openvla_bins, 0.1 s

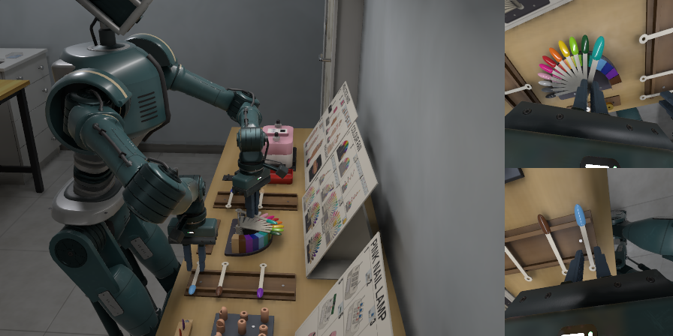R -138 237 1278, 3 91 40, -100 -1 9, 20. L 0 117 1404, 2 91 42, -57 35 -74, 8. Base. Camera 781, -1 -91 -41

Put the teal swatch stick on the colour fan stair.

128 129 129 128 128 128 46 128 135 131 128 128 128 0 128 128 128
